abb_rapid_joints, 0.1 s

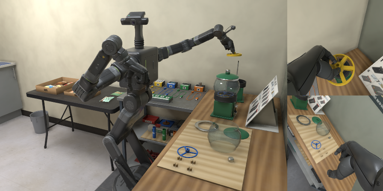R joints -36 76 85 103 106 -105 -20, 261 -507 404, 0 0 -100, 88 48 0, 36, tips 15 12 125, 15 81 126, 6 44 74, -10 41 66, -21 39 60. L joints 104 69 -78 84 51 -95 98, 518 561 419, 45 -4 -89, -10 -99 -1, 5, tips 17 -33 124, 15 -62 125, 7 -45 62, -10 -43 56, -22 -42 51. Torso joints 388. Base. Camera 742 -1371 718, -44 83 -33, 89 46 -2
T_ROB_R: MoveAbsJ [-35.7,76.4,84.6,102.7,106.0,-105.1,-19.7], vmax, fine, tool0;
T_ROB_R: g_MoveTo 35.8;
T_ROB_R: Set_thumb [15.0,11.8,124.7];
T_ROB_R: Set_index [15.4,81.4,125.8];
T_ROB_R: Set_middle [6.3,43.7,74.0];
T_ROB_R: Set_ring [-9.6,40.5,65.9];
T_ROB_R: Set_little [-20.9,38.7,59.8];
T_ROB_L: MoveAbsJ [103.5,69.3,-77.5,84.2,51.0,-94.7,97.6], vmax, fine, tool0;
T_ROB_L: g_MoveTo 5.4;
T_ROB_L: Set_thumb [16.8,-33.3,123.6];
T_ROB_L: Set_index [15.3,-62.4,124.9];
T_ROB_L: Set_middle [6.6,-45.0,62.3];
T_ROB_L: Set_ring [-10.0,-43.2,55.7];
T_ROB_L: Set_little [-21.9,-41.7,51.0];
Set_torso [388.3];
Set_base [0.0,0.0,0.0];

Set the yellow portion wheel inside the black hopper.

T_ROB_R: g_MoveTo 35.7;
T_ROB_R: Set_thumb [15.7,11.1,124.7];
T_ROB_R: Set_middle [6.3,43.7,73.9];
T_ROB_R: Set_ring [-9.7,40.9,65.8];
T_ROB_R: Set_little [-20.6,38.6,59.9];
T_ROB_L: MoveAbsJ [102.2,65.1,-77.6,69.8,47.0,-90.3,95.4], vmax, fine, tool0;
T_ROB_L: g_MoveTo 0.0;
T_ROB_L: Set_thumb [17.6,-57.5,113.7];
T_ROB_L: Set_index [20.3,-36.5,113.9];
T_ROB_L: Set_middle [6.5,-45.1,62.3];
T_ROB_L: Set_ring [-10.4,-42.8,55.6];
T_ROB_L: Set_little [-21.2,-40.9,51.8];
Set_base [0.0,0.1,0.0];
